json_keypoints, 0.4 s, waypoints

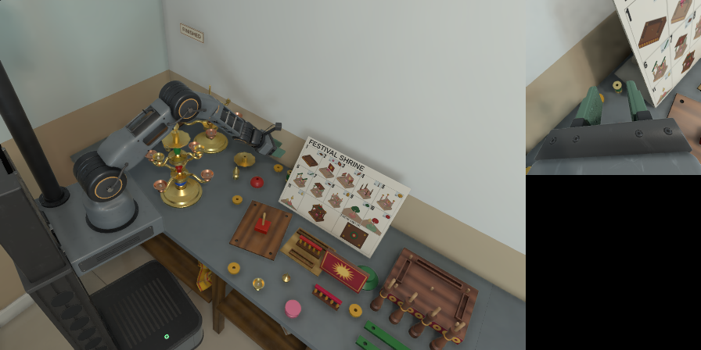R 727 -62 963, 75 -37 -55, -44 -90 0, 40. Base. Camera -87 -790 1879, 51 50 -70, 76 -64 9
{"arm": {"points": [637.1, -17.8, 1029.6, 740.3, -34.7, 963.5, 713.7, -89.0, 963.5]}, "base": [0.0, 0.0, 0.000]}

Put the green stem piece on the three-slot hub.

{"arm": {"points": [701.4, -50.2, 905.1, 805.5, -64.6, 839.8, 780.3, -119.6, 839.7]}}
